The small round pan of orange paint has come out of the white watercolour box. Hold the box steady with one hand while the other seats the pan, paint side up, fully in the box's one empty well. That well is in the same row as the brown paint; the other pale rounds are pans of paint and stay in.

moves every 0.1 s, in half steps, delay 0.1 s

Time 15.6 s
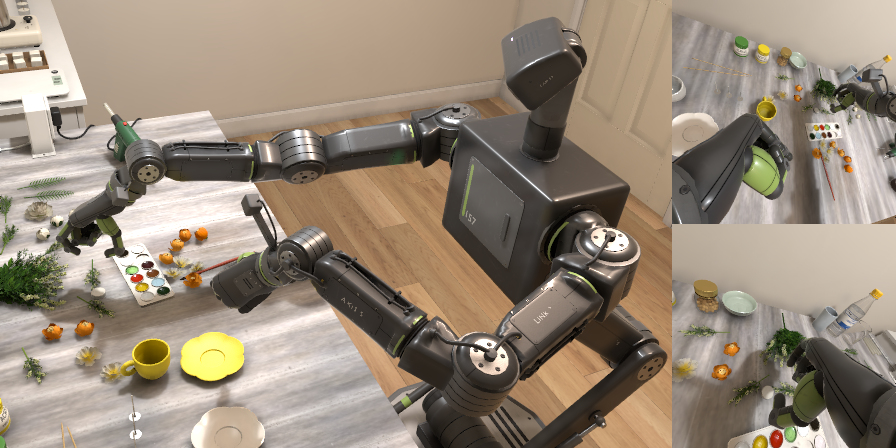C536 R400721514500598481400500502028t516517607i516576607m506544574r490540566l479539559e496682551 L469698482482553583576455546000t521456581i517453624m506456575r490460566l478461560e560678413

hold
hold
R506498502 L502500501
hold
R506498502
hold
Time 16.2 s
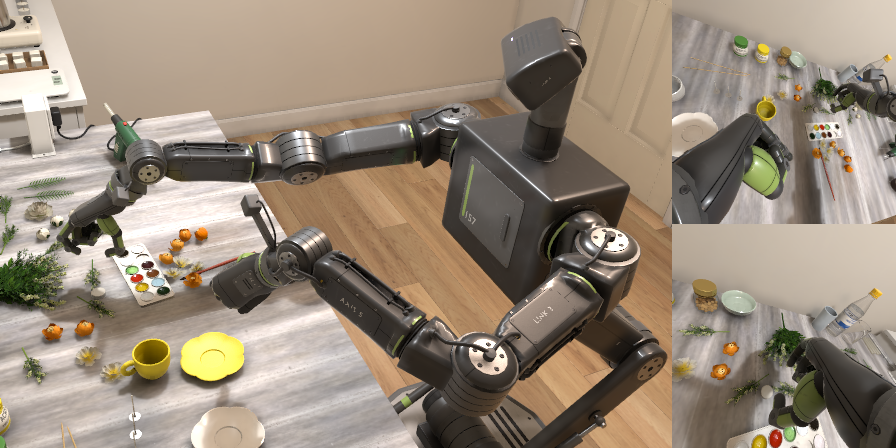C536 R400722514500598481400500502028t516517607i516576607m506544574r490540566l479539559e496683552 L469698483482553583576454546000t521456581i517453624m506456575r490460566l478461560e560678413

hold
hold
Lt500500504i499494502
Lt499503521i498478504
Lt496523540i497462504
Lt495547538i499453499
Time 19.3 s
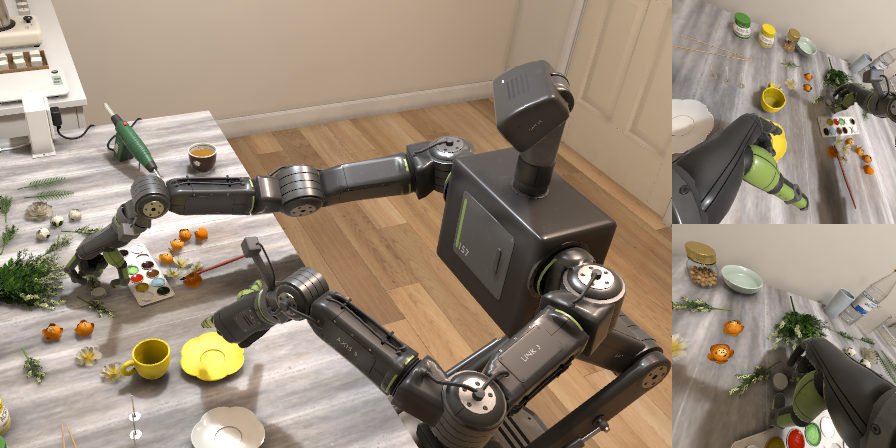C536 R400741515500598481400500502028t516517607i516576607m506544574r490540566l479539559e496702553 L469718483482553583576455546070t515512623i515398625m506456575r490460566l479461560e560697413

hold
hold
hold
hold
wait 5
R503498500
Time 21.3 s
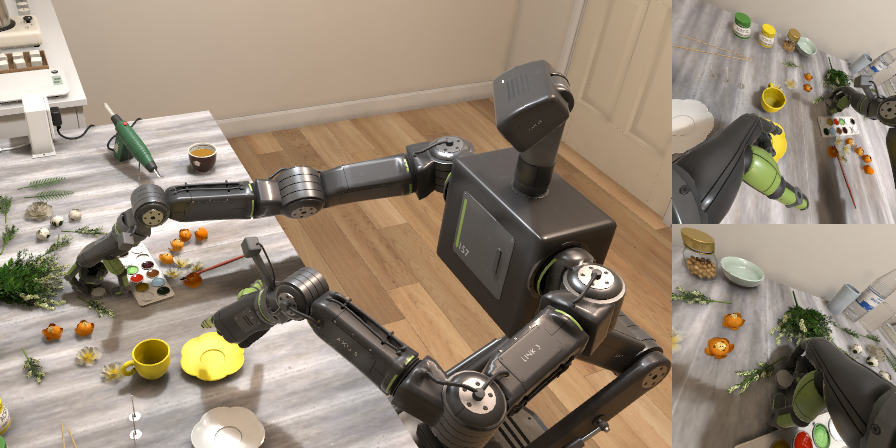C536 R400746515500598481400500502028t516517607i516576607m506544574r490540566l479539559e496702551 L469718483482553583576455546070t515512623i515398625m506456575r490460566l479461560e560697413

R504508501
R504496501
Rm500500501
hold
hold
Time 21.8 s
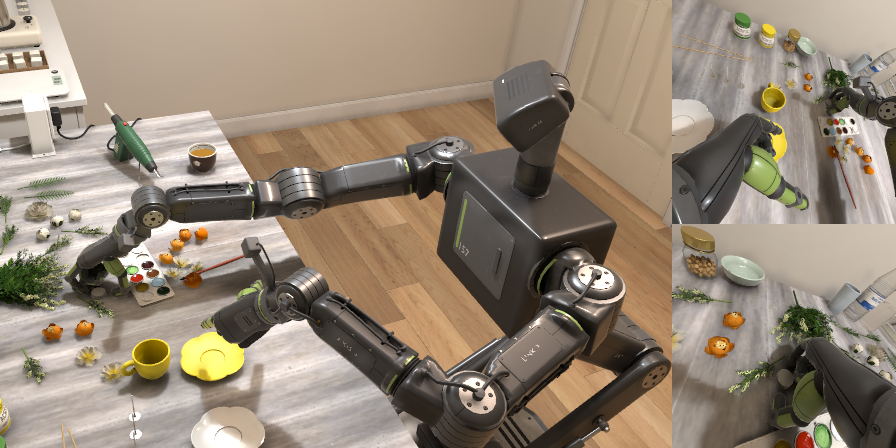C536 R400747515500598481400500502028t516517607i516576607m506544574r490540566l479539559e496703551 L469718483482553583576455546070t515512623i515398625m506456575r490460566l479461560e560697413

R504498501
hold
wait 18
Rm499501501
hold
hold
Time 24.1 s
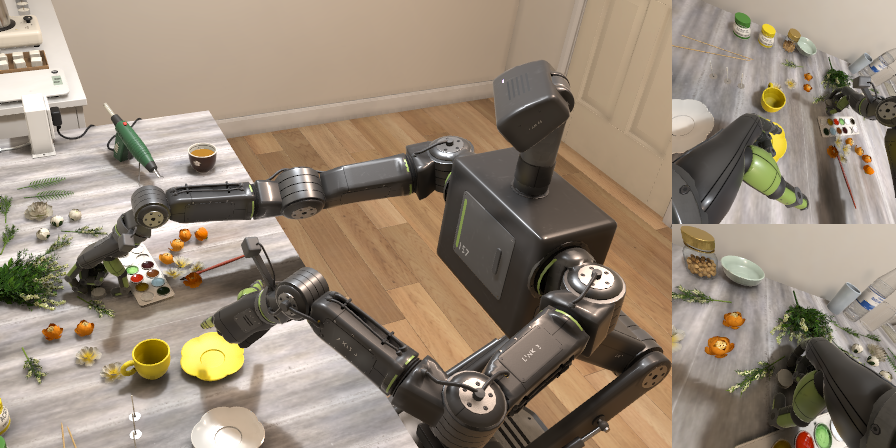C536 R400747515500598481400500502028t516517607i516576607m506543574r490540566l479539559e496703551 L469718483482553583576455546071t515512623i515397625m506456575r490460566l479461560e560697413

hold
Rm501499499
hold
hold
hold
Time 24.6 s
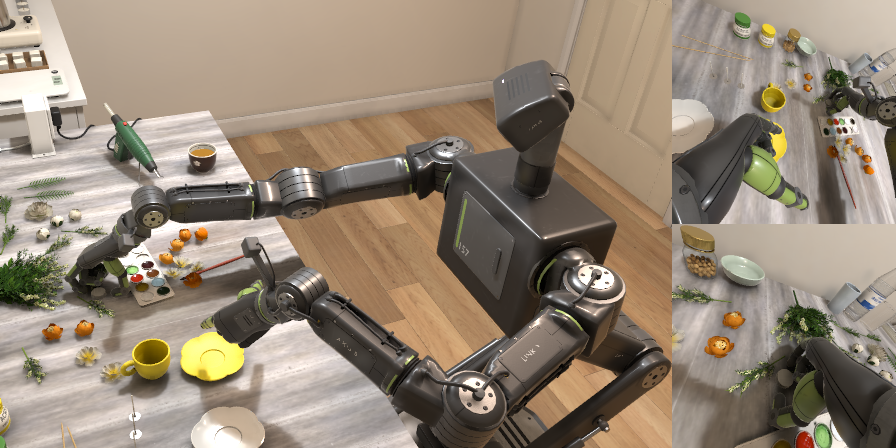C536 R400747515500598481400500502028t516517607i516576607m506544574r490540566l479539559e496703551 L469718483482553583576455546071t515512623i515397625m506456575r490460566l479461560e560697413

hold
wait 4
R504498501504500501500m500500501
R503498500511500499500
R506498499513500500500
hold
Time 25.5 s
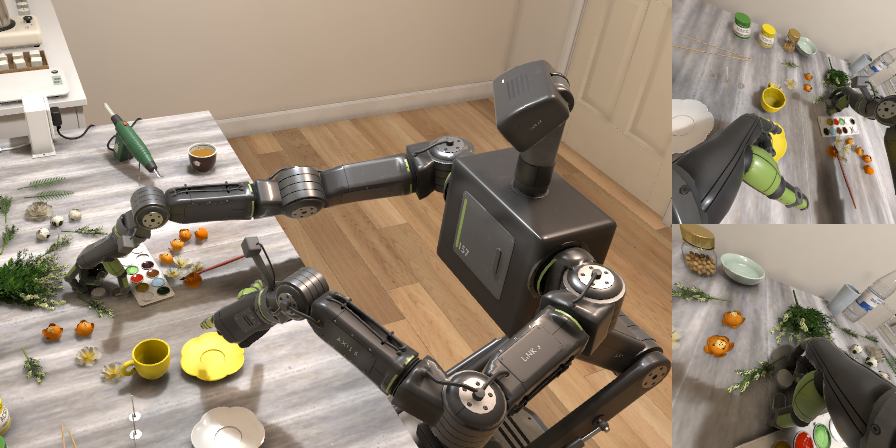C536 R399747515500599484400500502028t516517607i516576607m506543574r490540566l479539559e496699548 L469718483482553583576455546071t515512623i515396624m506456575r490460566l479461560e560697413

R506500502
R506500502500500500500
hold
R504500501m500500499
hold
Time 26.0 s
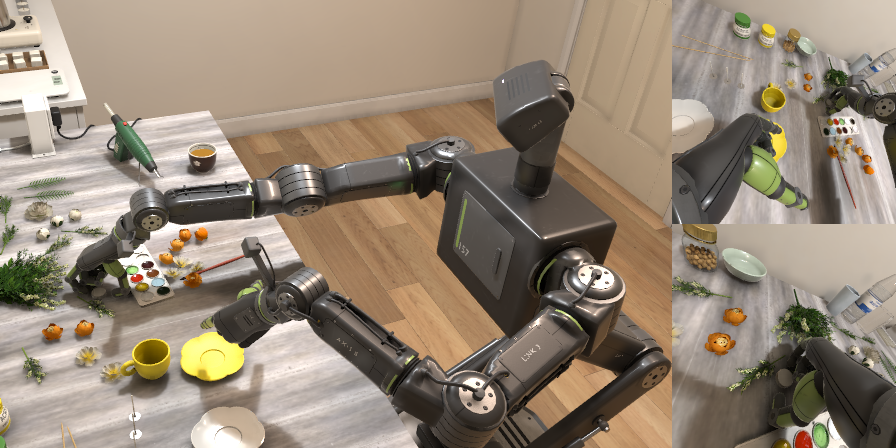C536 R400747515500599488400500502027t516517606i516576607m506543575r490540566l479539559e496698547 L469718483482553583576455546071t515512623i515396624m506456575r490460566l479461560e560697413

hold
Re503474484
hold
hold
hold
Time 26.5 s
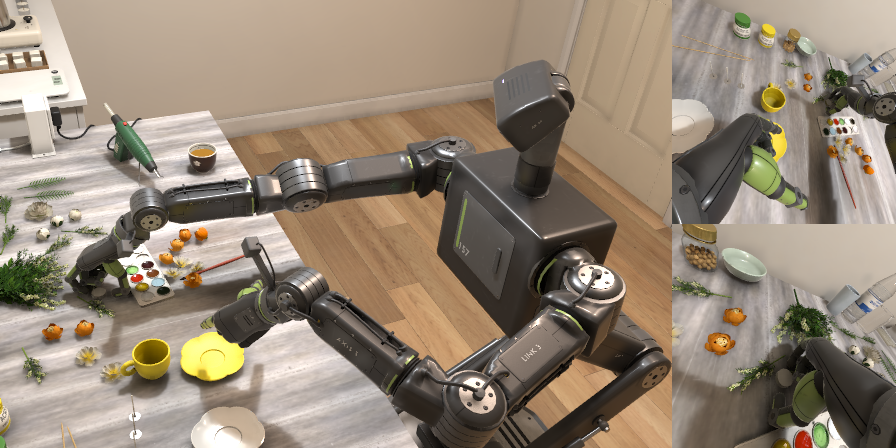C536 R400747515500599488400500502027t516517606i516576607m506543574r490540566l479539559e497694545 L469718483482553583576455546071t515512623i515396624m506456575r490460566l479461560e560697413

hold
R504500501
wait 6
Rt500502500i500497500
Rt501505500i501495500
hold
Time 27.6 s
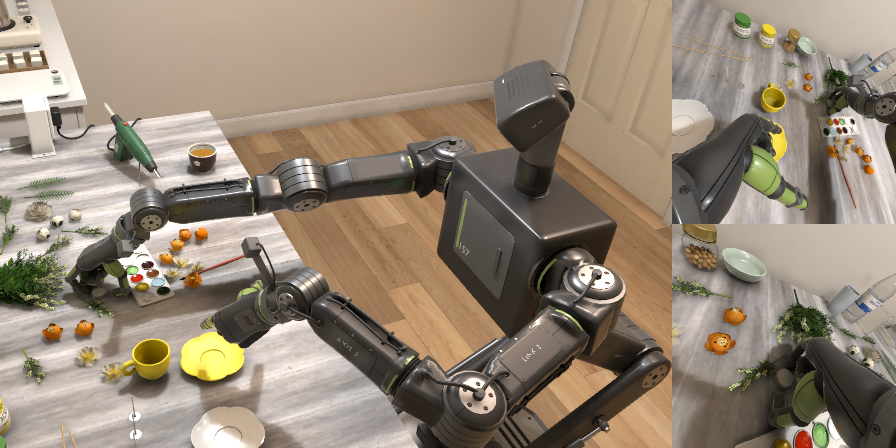C536 R400747515500599488400500502027t516517606i516576607m506543574r490540566l479539559e497693545 L469718483482553583576455546071t515512623i515396624m506456575r490460566l479461560e560697413

R504498501i501495500m500500501
Rt500502500i500501500
Rt500502500
Rt500497500i500499500
Rt500500499i501495499m500500499r500500499l500500499
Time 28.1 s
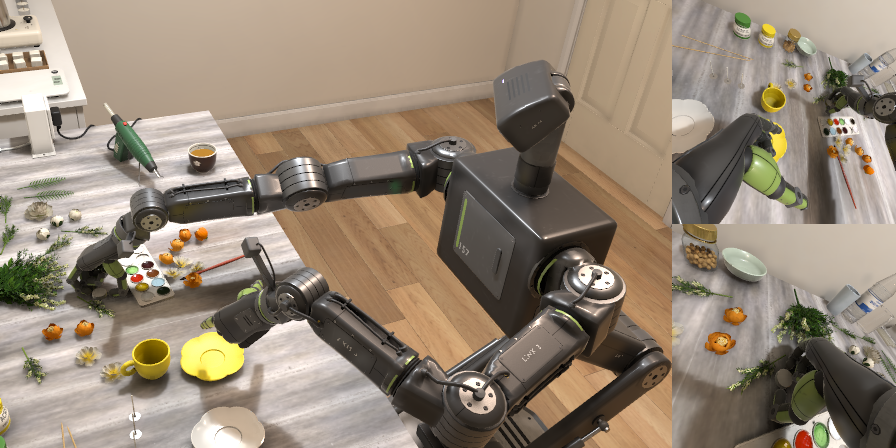C536 R400747515500599488400500502020t517523606i517572607m506543574r490540566l479539559e497693544 L469718483482553583576455546071t515512623i515396624m506456575r490460566l479461560e560697413

Rm500500497r500500497l500500497
Ri500496499
R504496501t500502500i500497500m500500497r500500497
Rt500503500i500497500m500500497r500500497l501501498
Rt500503500i500497500m500500497l501501498
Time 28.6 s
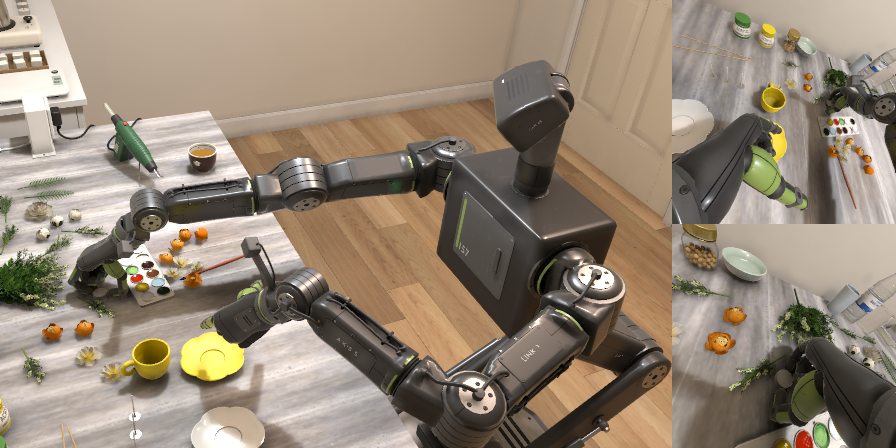C536 R400747515500599488400500502017t517523605i518566606m506543571r490540563l478539557e497693544 L469718483482553583576455546071t515512623i515396624m506456575r490460566l479461560e560697413

Rt500503500i500497500m500500497r500500497l501501498
Rt500503500i500497500m500500497r500501497l500500498
Ri500496499m500500497l500501498
Rt501503499m500501498
R504490501i501495498m500501498r500501499l500501499e499502504 L503490500e499494502
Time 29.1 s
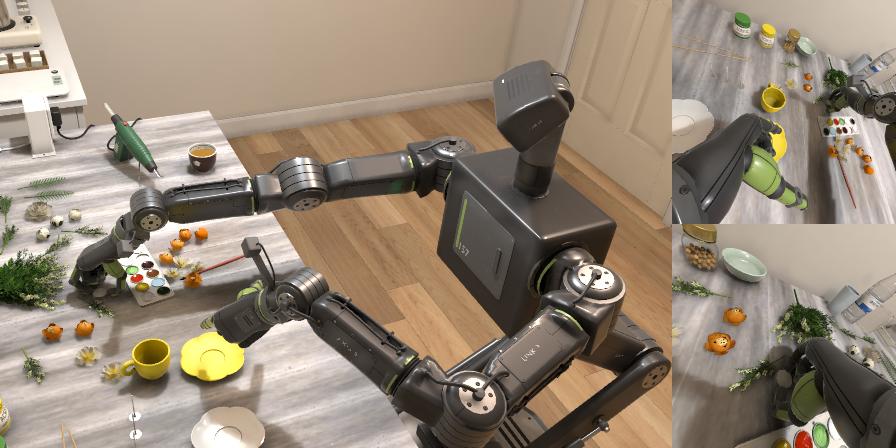C536 R400747515500599488400500502013t517526606i518565607m506543566r490541559l479540553e497693544 L469718483482553583576455546071t515512623i515396624m506456575r490460566l479461560e560697413

R504476501e499488504 L503476500e499480502
R504458501t499502499r500501499e499466502 L502460501e499462502
R506448502e501452498 L502448501e499452502
R507440501e501448498 L503442500e497450503
R507444501e500452500 L503446500e499452502
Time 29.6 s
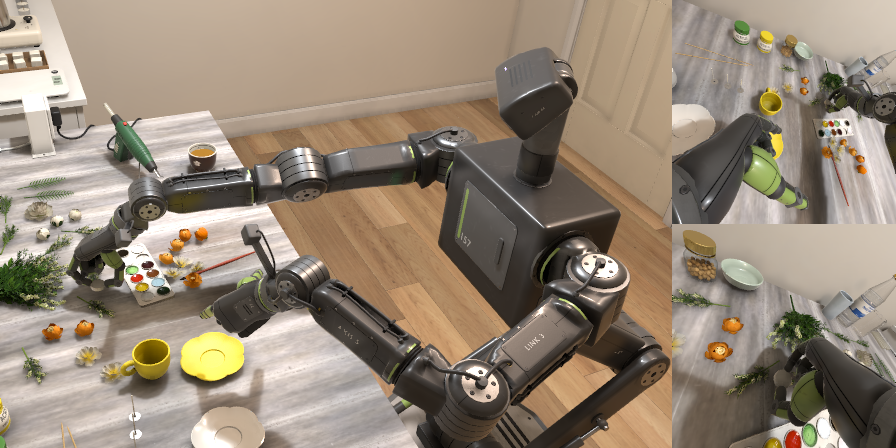C536 R400739515500599488400500502012t518527607i518565607m506544564r490542558l478541552e497686545 L469710483482553583576455546071t515512623i515396624m506456575r490460566l479461560e560690413

R506450499e500456500 L503452500e499454502
R504460501e499464502 L503462500e499460502
R506476502e500478503 L503476500e500474500
R506490502
hold
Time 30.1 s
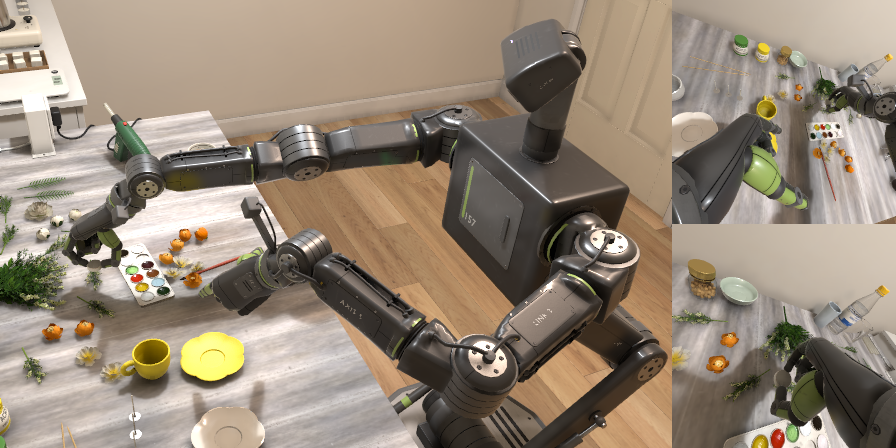C536 R400728515500599488400500502012t517527607i518565607m506544564r490542557l478541552e497675545 L469699483482553583576454546071t515512623i515396624m506456575r490460566l479461560e560679413

hold
hold
hold
hold
hold
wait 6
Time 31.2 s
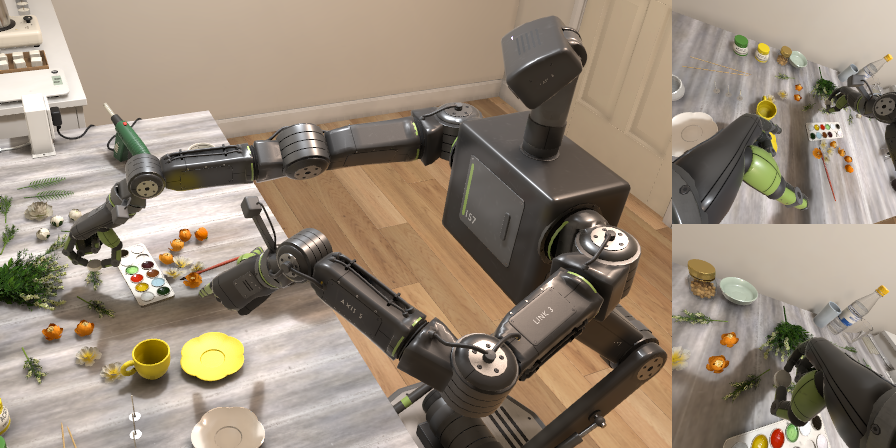C536 R400728515500599488400500502012t517527607i518565607m506544564r490542557l478541552e497674545 L469699483482553583576455546071t515512623i515396624m506456575r490460566l479461560e560679413

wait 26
Lt500498501i500501501
R507490501e494546526 L500500500503500497500t500484501i500512501
R516482503e497586552 L500502500507498495500t500483499
R531482507494498501500e498596563 L502502501510498490500i500513495
R536478506484498500500 L502502501513498487500t500492493i500511488
R543476501474496500500 L500506503514496486500t501490487i501512483
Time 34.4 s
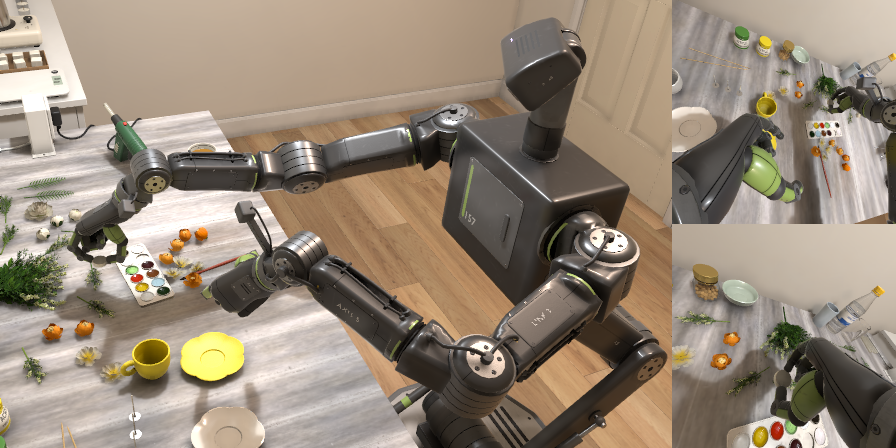C536 R403726515500599485400500501012t517527607i518565607m506544564r490542557l478541552e496689554 L469699483484550585573448544046t515495622i515412623m506456575r490460566l479461560e560680414

R548472498469494501500 L500508503515496484500t501490485i501509487
R552472496464494500500 L500506503515496484500t500495491i500503493
R553474494462494500500 L499504504515496484500i499500500
R555476495462492500500 L499504504515496484500t500493498i501505498m500500498r500499498l500499499
R553476494462492500500 L501504506514498486500t499500500i500501499m500500499r500499500l500499500
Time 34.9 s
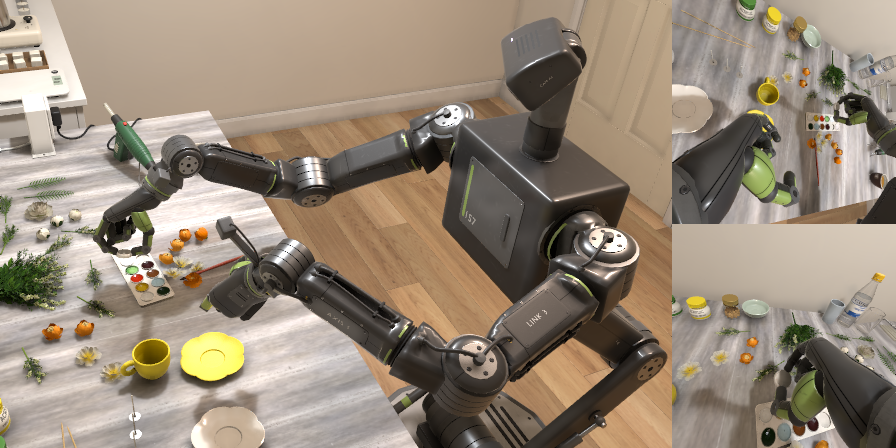C536 R416720514501590456400499497012t517527607i518565607m506544564r490542557l478541552e501707569 L468701484488539591563432538031t516485608i516422608m506456575r490460566l479461560e558682416

R555476493462494500500 L501502508514498486500t500495500i501506498m500500498r500499498l500500499
R555478493462494500500 L501502508515496484500t500501499i499498501m500500501r500500501l501500501
R555478493462494500500 L501500506515496484500
R554480490462494500500 L501500506514496486500i500497501
R556482488463492501500 L499500507514496486500i500499500
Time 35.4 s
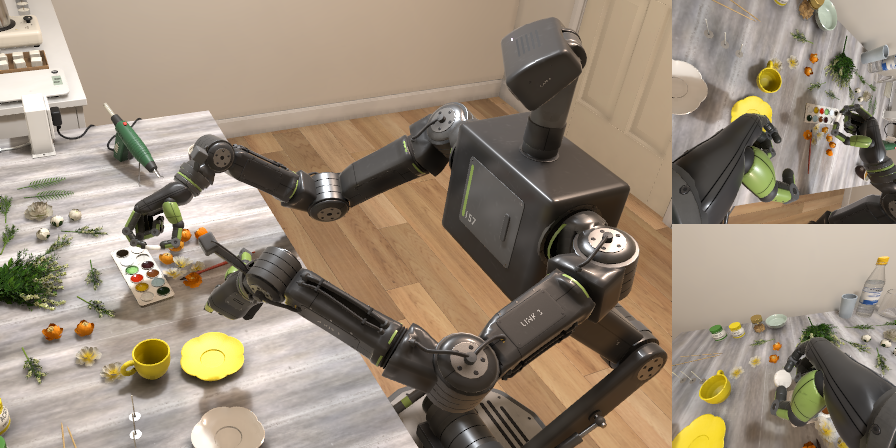C536 R431713512504569428400497492012t517527607i518565607m506544564r490542557l478541552e510721576 L468702486490528595551419529027t516482607i516424608m506456574r490460566l479461560e556685419

R556482488464492500500 L502502507515496484500
R553482489463494498500 L502500507515498484500
R554482487462494500500t498502498 L501498508517498485500e491500511
R555484485463494501500 L501500508514496486500
R554484484464494500500 L502500507514496486500
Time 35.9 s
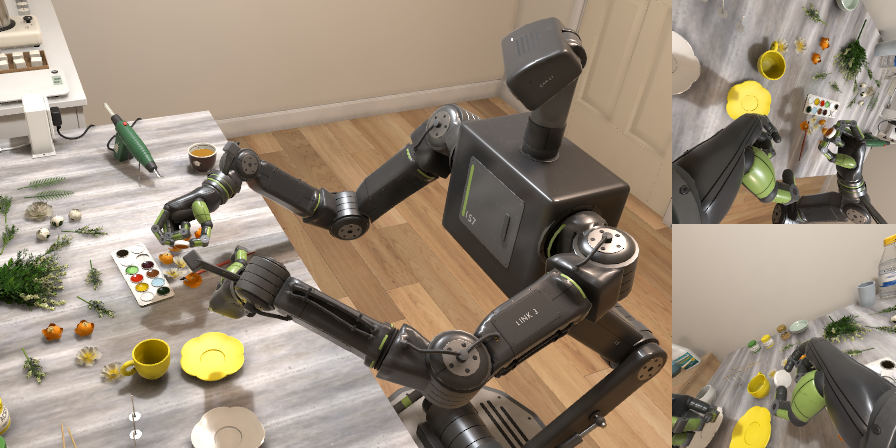C536 R445708508508541409401493488012t517527606i518565608m506544564r490542557l478541552e523734577 L467702489490516598538409519028t516483607i516424608m506456574r490460566l479461560e554686422

R553484481463494498500 L502498507515496484500
R553484479462494500500 L501498508515496484500
R552486477463494501500e550528492 L501498508514496486500
R551486474463494501500e546524501 L502500507514496486500
R545490472466494501500e540520498 L502498507514498486500
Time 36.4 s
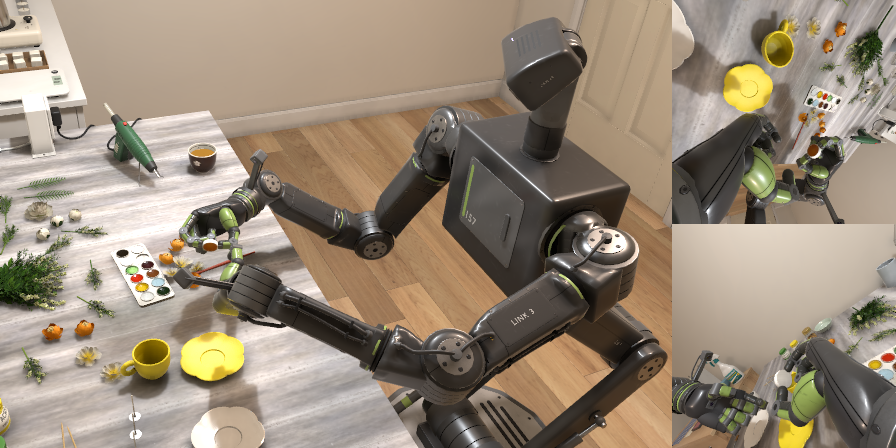C536 R459703503513509401402489486012t516527606i518565608m506544564r490542557l478541552e537743573 L467702491488505599524403507028t516483607i516424608m506456574r490460566l479461560e553688424

R537492470472494500500e531514497 L502498507513498487500
R527494470483496499500e516506500 L502496504509498492500
R520496472e506502502 L500498503507498495500
R512496482499500502500e500500503
L503498500501500498500
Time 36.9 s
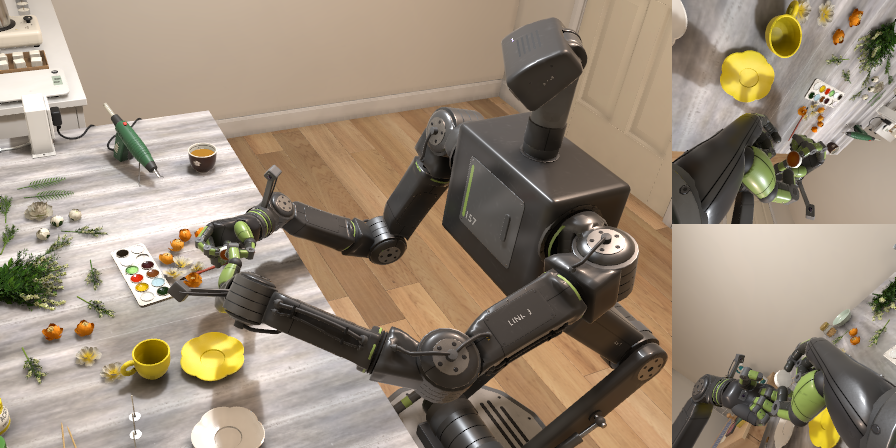C536 R466701496516491402402487485012t516527606i518565608m506544564r490542557l478541552e544747573 L467702492486497599515401499028t516483607i516424608m506456574r490460566l479461560e552690426

L503498500
R501498498
hold
L504498508
Rt501502499 L502498520
L502498527
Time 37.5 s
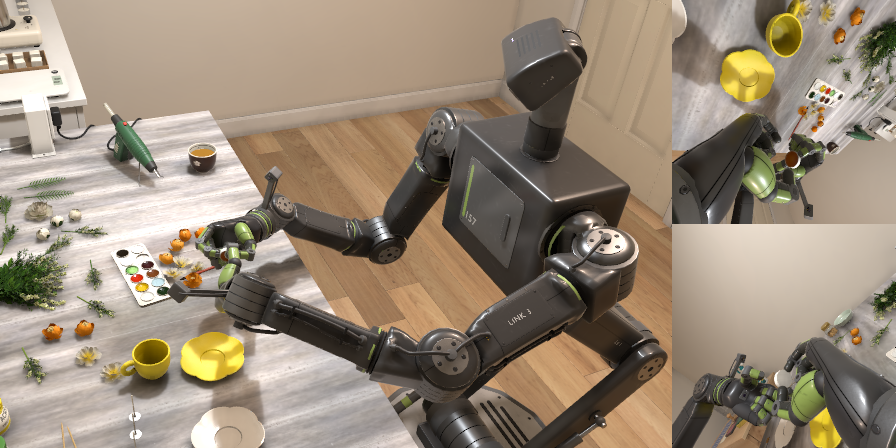C536 R466701495516491402402486485012t516527606i518565608m506544564r490542557l478541552e544746573 L467702493486496599514401498028t516483607i516424608m506456574r490460566l479461560e552690427

L500498528
L498498524
L498496522
L500496513
hold
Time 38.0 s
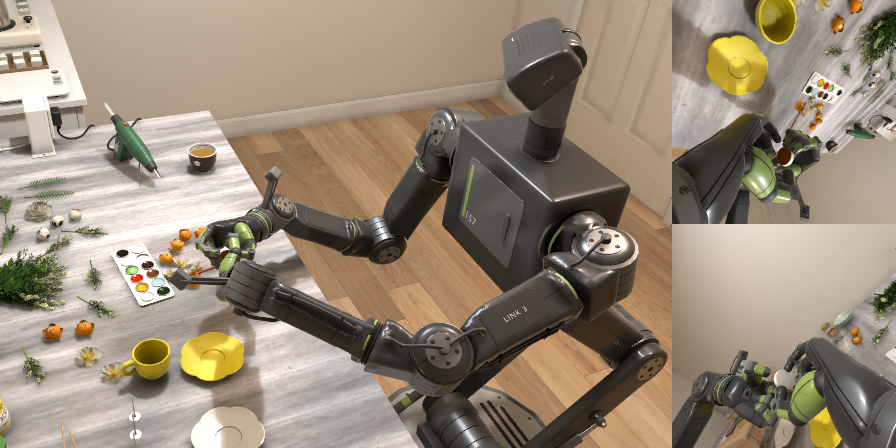C536 R466701495516491402402486485012t517527606i518565608m506544564r490542557l478541552e544746573 L466701500486496599514401498028t516483607i516424608m506456574r490460566l479461560e550690430

L503498500
hold
Lt500499500i500502500
Lt501495500i501505500
hold
Lt501496500i501505500
Li500505500
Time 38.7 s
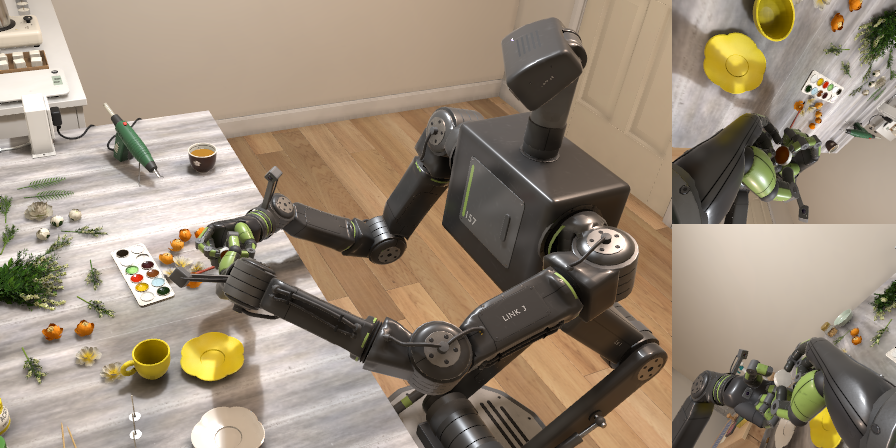C536 R466701495516491402402486485012t517527606i518565608m506544564r490542557l478541552e544746573 L466701500486497599514401499022t516479607i517428608m506456574r490460566l479461560e550690430

Lt500499500i500505500
Lt499503500i500505500
Li501505500
Lt500504500i501505500
Lt500499500i500501500
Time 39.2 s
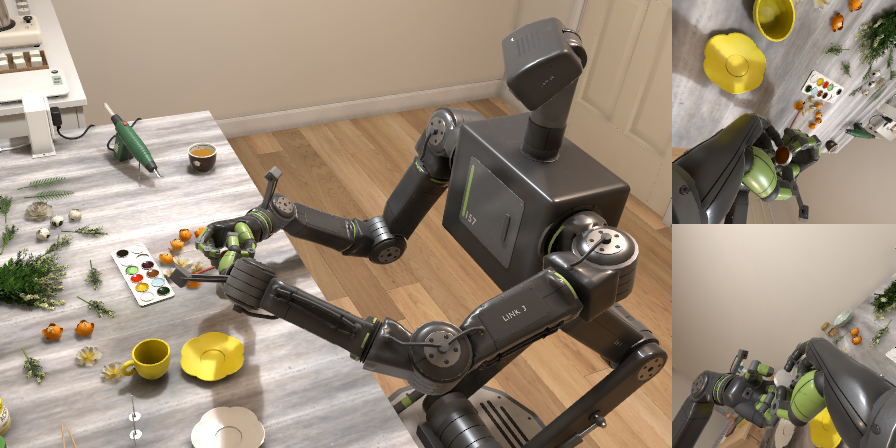C536 R466701495516491402402486485012t517527606i518565608m506544564r490542557l478541552e544746573 L466701500486497599514401499019t516479607i517434608m506456574r490460566l479461560e550690430

R503498500 Lt501495499i500502498m500500498r500500498l500500498
Li500502498m500500497r500500497l500500497
Lt501495499i501504499m500500497r500500497
Lm500500497r500500497l501500497
Lt500497499i501504499m500500497r500500497
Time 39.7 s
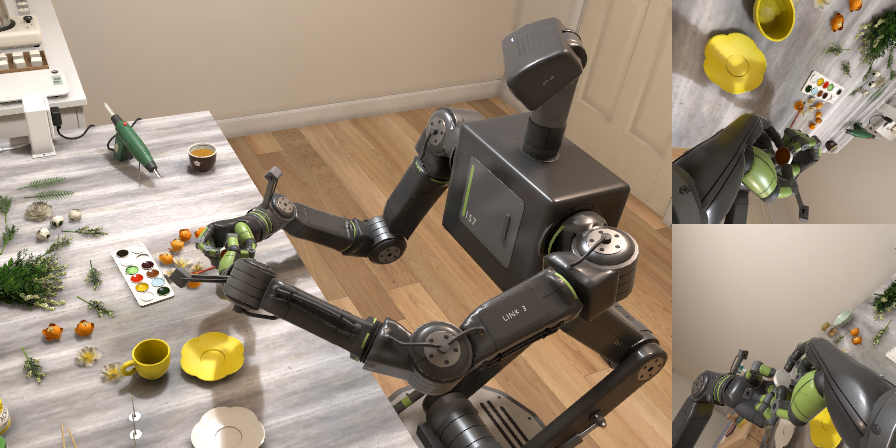C536 R466701495516491402402486485012t517527606i518565608m506544564r490542557l478541552e544746573 L466702500486497599514401499014t517476606i518436607m506456572r490460564l479461557e550690430

Li501505498m500500497r500500497l500500498
Lm500500497r500500497l500500498
Li500505498m500500497l500500498
Lt500498500m500500497r500499498l500499498
hold
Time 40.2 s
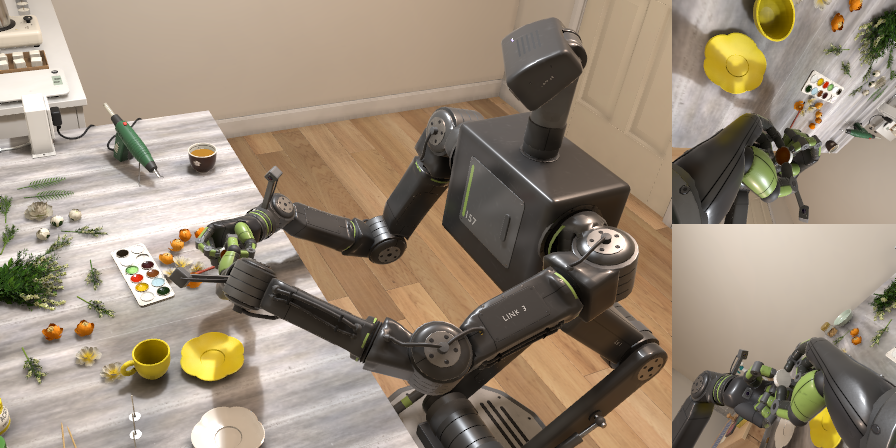C536 R466701495516491402402486485012t517527606i518565608m506544564r490542557l478541552e544746573 L466701500486497599514401499013t517474606i518436608m506456567r490460560l479460554e550690430

hold
Rt499501499 Lm500499499r499499499l500499499
Ri500498499
Rt500499500i500501500
Rt500497500i500503500
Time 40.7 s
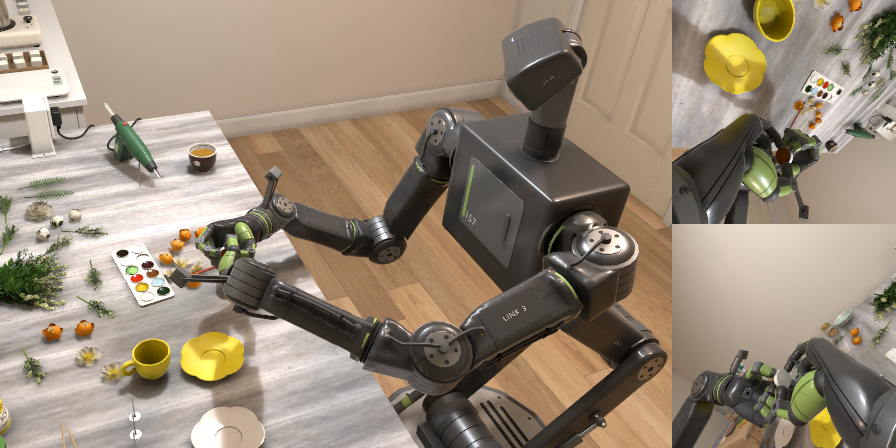C536 R466701495516491402402486485012t517527606i518565608m506544564r490542557l478541552e544746573 L466701500486497599514401499013t517474607i518436607m506455565r490458558l478459552e550690430

Rt500495500i500504500
Rt499491501i498511500m500499503r500500502l500500502
Rt499492500m500500506l500500503
Rt499495500i499506500m500499507r500498506l500498505
Rm500500506r500499505l500499503
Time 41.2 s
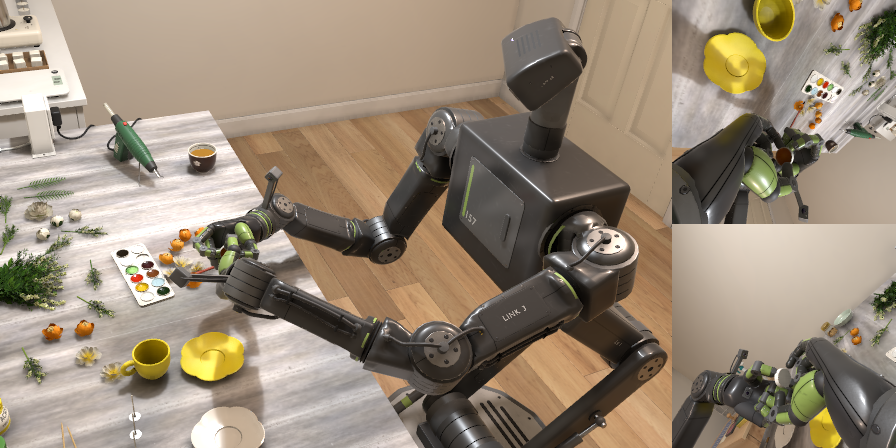C536 R466701495516491402402486485026t516519607i516575608m506544567r490542559l478541554e544746573 L466701500486497599514401499013t517474607i518437607m506455564r490458558l478459552e550690430

R500496516m500500504r500500503
R496496537r500500502l501500502
R490498551506502499500r500500502 L502500494497502503500
R487500554514504498500m500500501 L502504488493506505500
R487500551520506498500r500500502 L497510488485512509500
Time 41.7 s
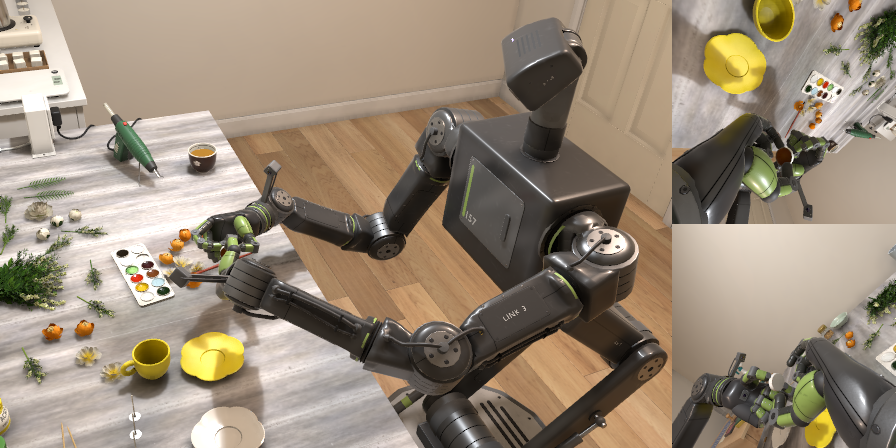C536 R465701502515493401402487486028t516517606i516577608m506544574r490541564l479540558e543746578 L466702500487497599515401499013t517474607i518437607m506455564r490458558l478459552e550690430

R487500548525506497500l500499501 L494516495476516514500
R485502544528508497500 L493518502472520519500
R483502543527508498500 L493518505472520519500
R483502540527508498500 L493518505472520519500
R482502539528508497500 L495518506471520517500
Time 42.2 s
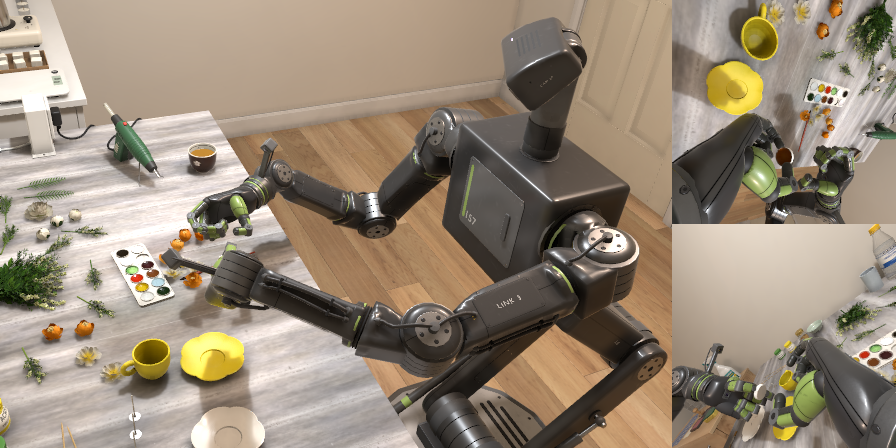C536 R460703515509515401401492490028t516517606i516577608m506544574r490541566l479539560e539741591 L464707499501516599529405515013t517474607i518437607m506455564r490458558l478459552e546685435

R482504539528508497500 L494518508471520517500
R480508538528508497500 L492516509473520517500t499498497i500503499r500499499e485472532
R478508537528508497500 L495516509473520517500e486468527
R478508537528506497500 L494516508472520519500e490466525
R478508534528506497500 L494516508472520519500e492474527
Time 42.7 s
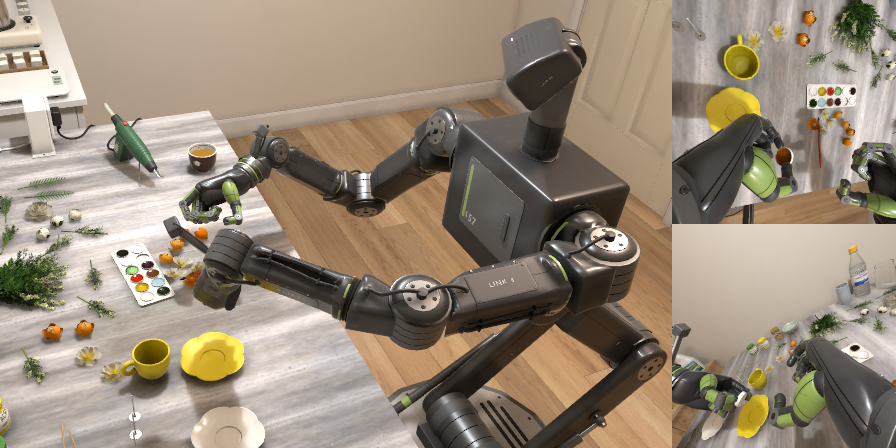C536 R454707526503539408400497496028t516517606i516577608m506544574r490541566l479539560e533733600 L463714501514542590548418531013t517474606i518437607m506455564r490458557l478459552e542678443

R477508535528508497500 L494516508472520519500e490480528
R475510534528508497500 L497518510471520517500
R477510532530508498500 L495518509471520517500
R474510533530508498500 L495518509473520517500
R472510532528508497500 L495516509473520517500
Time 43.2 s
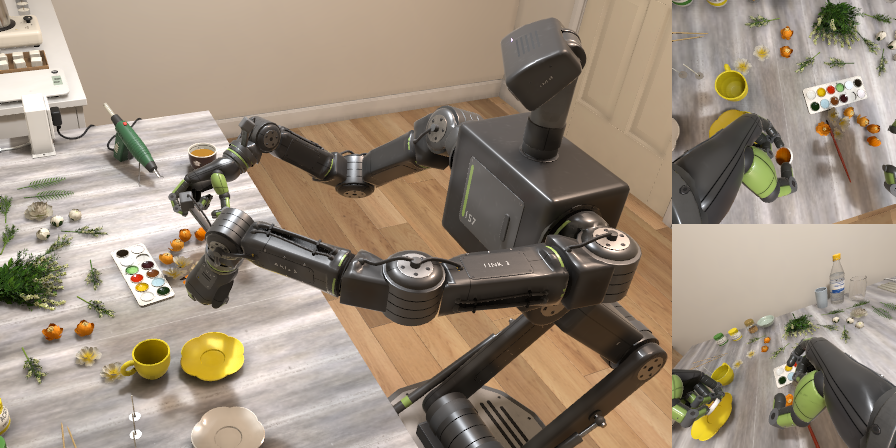C536 R447711535499562421400500502028t516517606i516577608m506544574r490541566l479539560e526725606 L461720503521567571567437539013t517474606i518436607m506455564r490458557l478459552e540673450

R473512530528508497500 L497518507472520519500
R473512530527508498500 L497518510472520519500
R473512530527508498500 L498518509472520519500
R472512529528510497500 L498518509472520519500
R472512529530510498500e487486494 L498520509473520517500e496510517
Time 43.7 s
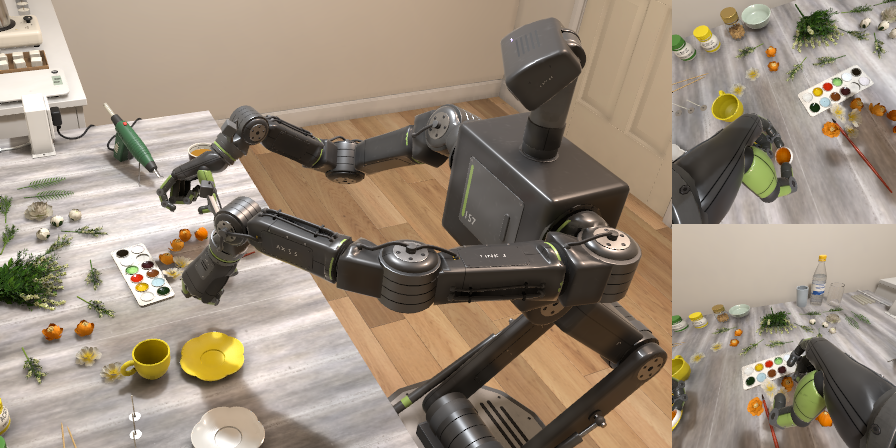C536 R439716545495580440400502510028t516517606i516577608m506544574r490541566l479539560e520717608 L459726504520586548583460538013t517474606i518436607m506455564r490458557l478459552e539672454

R470514527530508498500e478478490 L497520507473520517500e496518517
R474512523525506497500 L498522506471520517500e502520514
R478510521522506498500 L499520507472520519500e497524513
R485506516517506498500 L501520508473520517500e502522510
R490506510511504499500 L501522506473520517500e498524512
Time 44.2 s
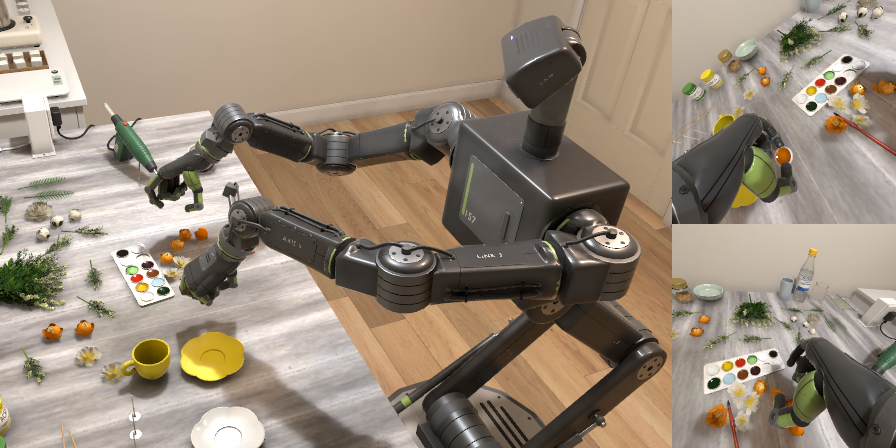C536 R431720553494592461401501517028t516517606i516577608m506544574r490541566l479539560e515711606 L457733506511597521594483529013t517474606i518436607m506455564r490458557l478459552e539676457

R493498505507502501500 L499518504475518516500e502522510
L502522501479514514500e502528507
R503494500 L500524503487508510500e501526511
L502534501495504503500e503530512
L503526500
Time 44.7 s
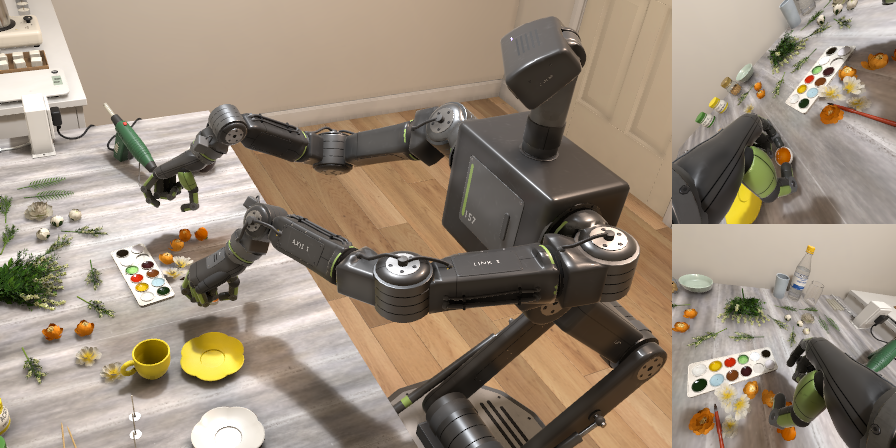C536 R429721554494594467402500519028t516517606i516577608m506544574r490541566l479539560e513710605 L456739506500600500599500516013t517474606i518436607m506455564r490458557l478459552e539682459

L503508500
hold
hold
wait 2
R500498497
hold
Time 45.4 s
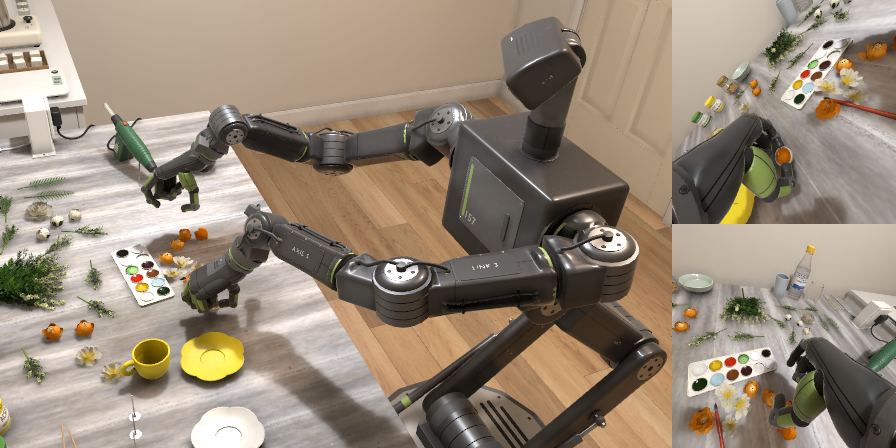C536 R429721554494594467402500519028t516517606i516577608m506544574r490541566l479539560e513711605 L456743506500600500599500516013t517474606i518436607m506455564r490458557l478459552e539685460

hold
hold
hold
L503502500
L501506498
L501510498
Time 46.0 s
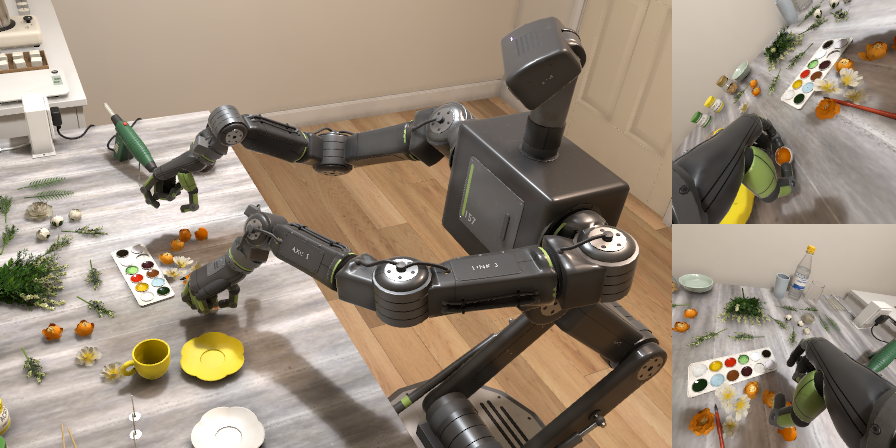C536 R429722554494594467402500519028t516517606i516577608m506544574r490541566l479539560e513711604 L456743506500600500599500516013t517474606i518436607m506455564r490458557l478459552e539685460

L504510498
L504510498
L504508498
L503508500
L503508500
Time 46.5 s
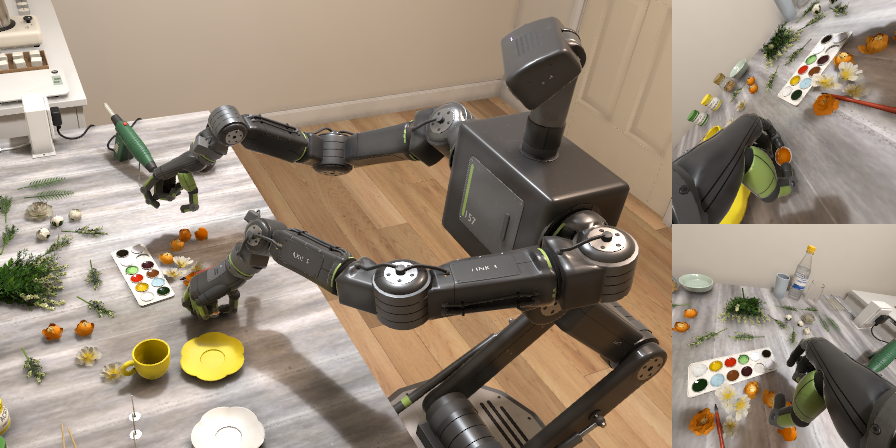C536 R429722554494594467402500519028t516517606i516577608m506544574r490541566l479539560e513711604 L456746506500600500599500516013t516474606i518436607m506455564r490458557l478459552e540687460

L503496500t501499500
hold
hold
hold
hold
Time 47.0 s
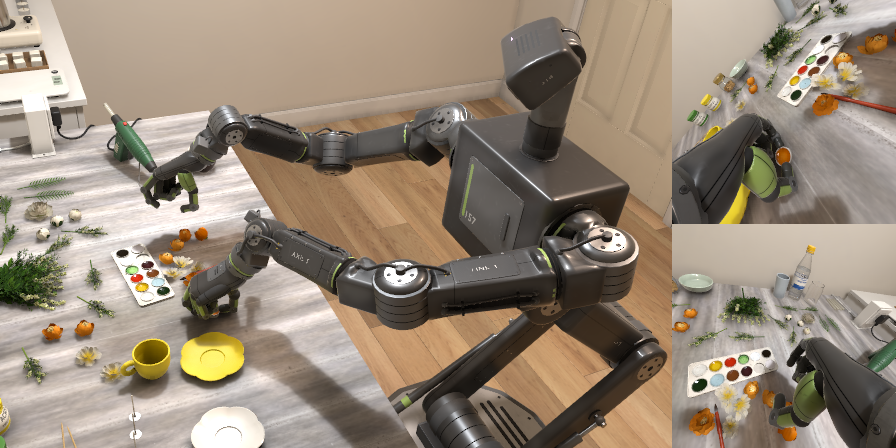C536 R429722554494594467402500519028t516517606i516577608m506544574r490541566l479539560e513711604 L456746506500600500599500516013t517474606i518436607m506455564r490458557l478459552e540687461

hold
hold
Li500502500
Lt500501500i500499500
Lt500503501i500497500
Lt499506500i499495499
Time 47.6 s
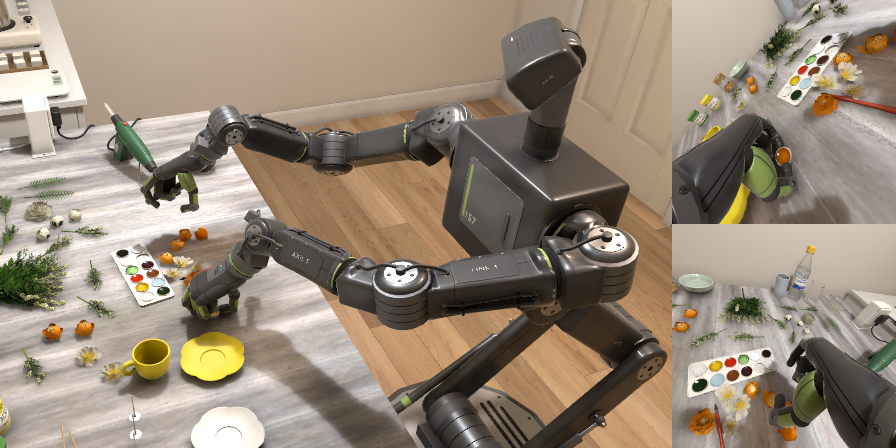C536 R429722554494594467402500519028t516517606i516577608m506544574r490541566l479539560e513711604 L456746506500600500599500516014t517474606i518435608m506455564r490458557l478459552e540687460

Lt498511501i499487499m500501504r500502503l500502502
Lt498507500i498490500m500501507r500503504l500501504
Lt500503499i499493500m500501507r500501506
Lm500500505r500500505l501500502
L503486497m500500503l501500502
